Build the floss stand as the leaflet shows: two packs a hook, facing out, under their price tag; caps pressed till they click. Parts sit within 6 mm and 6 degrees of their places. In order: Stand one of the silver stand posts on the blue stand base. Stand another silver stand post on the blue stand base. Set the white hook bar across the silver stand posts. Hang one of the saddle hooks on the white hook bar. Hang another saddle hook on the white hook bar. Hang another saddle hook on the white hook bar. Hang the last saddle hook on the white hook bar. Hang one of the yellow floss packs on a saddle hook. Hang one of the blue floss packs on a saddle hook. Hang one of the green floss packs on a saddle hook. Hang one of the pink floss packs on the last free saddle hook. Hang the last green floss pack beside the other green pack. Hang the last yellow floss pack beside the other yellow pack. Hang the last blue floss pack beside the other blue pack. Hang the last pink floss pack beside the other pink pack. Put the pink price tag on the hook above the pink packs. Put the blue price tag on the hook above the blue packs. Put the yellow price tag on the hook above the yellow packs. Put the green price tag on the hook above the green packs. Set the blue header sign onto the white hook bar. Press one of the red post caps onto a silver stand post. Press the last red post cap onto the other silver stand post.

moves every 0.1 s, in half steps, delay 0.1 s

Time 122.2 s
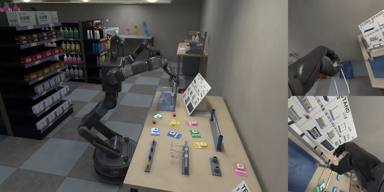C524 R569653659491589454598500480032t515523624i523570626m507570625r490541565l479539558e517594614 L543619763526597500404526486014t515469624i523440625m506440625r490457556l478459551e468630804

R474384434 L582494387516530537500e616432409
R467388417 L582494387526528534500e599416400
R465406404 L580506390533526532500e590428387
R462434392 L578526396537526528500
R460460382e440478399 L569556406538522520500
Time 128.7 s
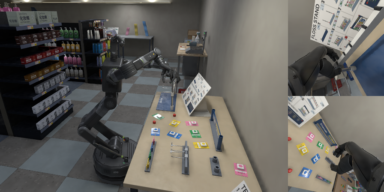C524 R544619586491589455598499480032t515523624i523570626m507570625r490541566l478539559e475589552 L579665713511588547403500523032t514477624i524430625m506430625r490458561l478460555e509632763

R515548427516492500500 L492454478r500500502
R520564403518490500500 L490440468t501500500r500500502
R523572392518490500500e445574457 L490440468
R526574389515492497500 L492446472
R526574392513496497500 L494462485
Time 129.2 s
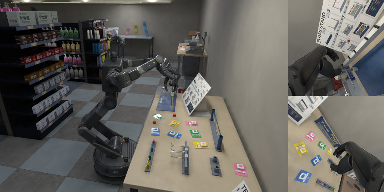C524 R549632567493594465599502486032t515523624i523570626m507570625r490541566l478539559e465604543 L578654707511588547403500523032t515477624i524430625m506429625r490460566l479461559e511627758

R524574395508498496500
R525572394505498494500 L497494503
R525574394502500494500
R526574395498502496500
R526574395494504495500
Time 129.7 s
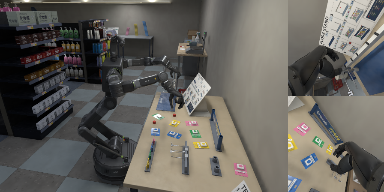C524 R556652540497596473599500489032t515523624i523570626m507570625r490541566l478539559e458616539 L577649705511588547403500523032t515477624i524430625m506429625r490460566l479461559e512624756

R528572396491504495500
R527572398487506497500
R527574398483506499500
R528572399480506499500
R526568408479506501500
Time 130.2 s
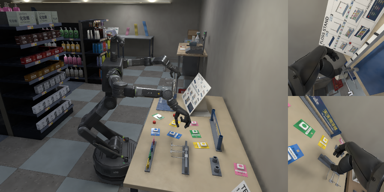C524 R563672512496594465599498484032t515523624i523570626m507570625r490541566l478539559e463617540 L577649705511588547403500523032t515477624i524430625m506429625r490460566l479461559e512624756

R523554428480506499500
R515534453486504499500
R508514481
hold
R499494504498500499500
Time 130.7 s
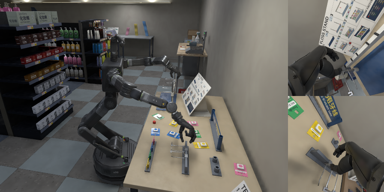C524 R568684495494588454598496481032t515523624i523570626m507570625r490541566l478539559e475619544 L577649705511588547403500523032t515477624i524430625m506429625r490460566l479461559e512624756

hold
hold
R500498503
hold
hold
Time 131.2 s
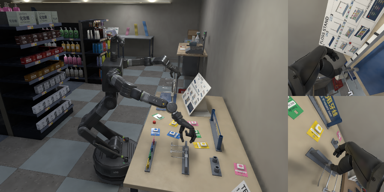C524 R568684495495588453598496481032t515523624i523570626m507570625r490541566l478539559e475619544 L577649705511588547403500523032t515477624i524430625m506429625r490460566l479461559e512624756

L499498502
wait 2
L497498503
hold
R496498502
R495512493
R493528484
R492536478
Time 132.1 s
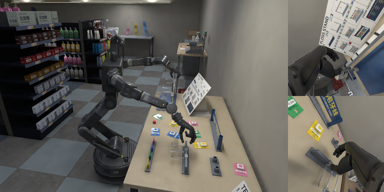C524 R568686494494588453598496481032t515523624i523570626m507570625r490541566l478539559e475620544 L577649705511588547403500523032t515477624i524430625m506429625r490460566l479461559e512624756

R494534482
R496530486
R496528486
R495516491
hold
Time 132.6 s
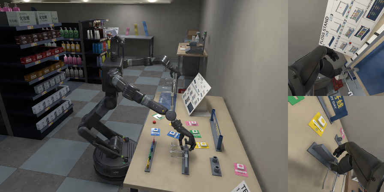C524 R567695489494588453598496481032t515523624i523570626m507570625r490541566l478539559e479624546 L577649705511588547403500523032t515477624i524430625m506429625r490460566l479461559e512624756

hold
R497496503t500501500i500497500m499497500
Rt500504500i500494500m499495500
Rm500495500
Rt500504500i500494500m500495500
Rt500503500i500494500m500495500
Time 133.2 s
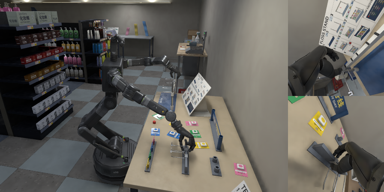C524 R567695489495588453598496481024t515526624i523566626m506566625r490541566l478539559e480625546 L577649705511588547403500523032t515477624i524430625m506429625r490460566l479461559e512624756

Rt499503500i500494500m500495500
Rt499503501i500494500m500495500
Rt500504501i500499500m500495500
Rt500501500i500497499m500499499
Rt501505498i500496498m500497498r500500499l501500499
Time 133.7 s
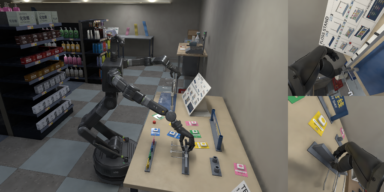C524 R567695489495588453598496481015t515529625i524560626m506560626r490541566l478539559e480625546 L577649705511588547403500523032t515477624i524430625m506429625r490460566l479461559e512624756

Rt501510496i499493497m500496497r500500497l501500497
Rt501511497m500494498
Rt501511497i499492498r500500497
Rr500500497l501500498
Rl501500498
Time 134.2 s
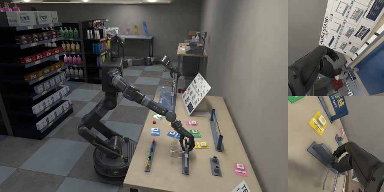C524 R567695489495588453598496481014t515531624i524559625m507560625r490540563l479539557e480625546 L577649705511588547403500523032t515477624i524430625m506429625r490460566l479461559e512624756

Rr500500497l500500498
Rm499494497r499500497l500500498
hold
R495488503r500501497l500501498 L489492517
R495468503 L470480546e483488546
R496444505 L450464578
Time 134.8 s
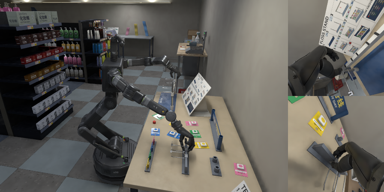C524 R567695489494588453598496481013t515531624i525559626m506559625r490540558l479539553e479625546 L577649705511588547403500523032t515477624i524430625m506429625r490460566l479461559e512624757

R496426505r499501499l500501499 L435454602
R493414518500500500500 L430452611
R489404542502500501500 L430452611
R481398567500500503500m500495498r500502499l500501499 L430450611
R476402586500500503500 L429450612e421486588
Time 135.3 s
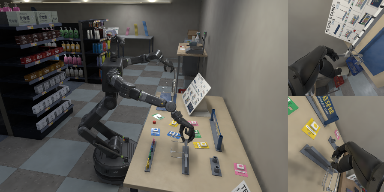C524 R566677492494588453598496481013t515530624i525558626m506559625r490542557l478541552e472619543 L562639729512588547403501523032t515477624i524430625m506429625r490460566l479461559e500621780

R473406597502500504500 L429450612e413480581
R472408601502500504500 L429450612e407484576
R470410600501500506500 L430452611
R470412600 L430454611
R473408602501500506500 L436454603
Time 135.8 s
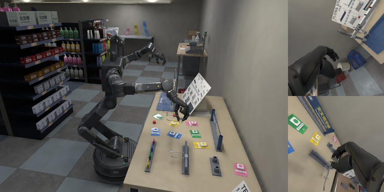C524 R559654515492588454598499481013t515530624i525558626m506559625r490543556l478542551e461616539 L544627757512588547403501523032t515477624i524430625m506429625r490460566l479461559e477618800

R473412602502502507500 L447464583
R477416608 L464476556
R477426613502500507500e527458514 L484488529
R481436618502500507500e533450519
R484446624502500507500e542450524
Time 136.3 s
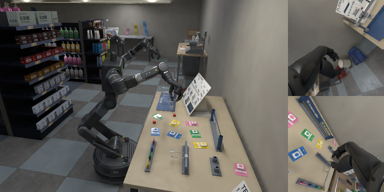C524 R552633541489588454598502481013t515530624i525558626m506559625r490543556l478542551e463610541 L532619775512588547403501523032t515477624i524430625m506429625r490460566l479461559e460618807

R487460629502500510500t502512497i498493498e550448531
R491472635502500510500e558444540
R492482636502500510500e562444548
R495490636502500510500e565450553
R495496636502500510500e567448563
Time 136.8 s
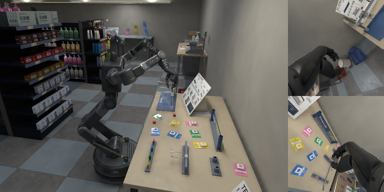C524 R548623574484588455598508481013t516530624i524558626m506559625r490543556l478542551e476597549 L533619775511588547403500523032t515477624i524430625m506429625r490460566l479461559e460618807

R495500636502500510500e564446570
R495500636502500510500m500496499e551428583
R495500633504500508500e545426594
R496498634504500508500e541432601
R500504632504500508500e544446608
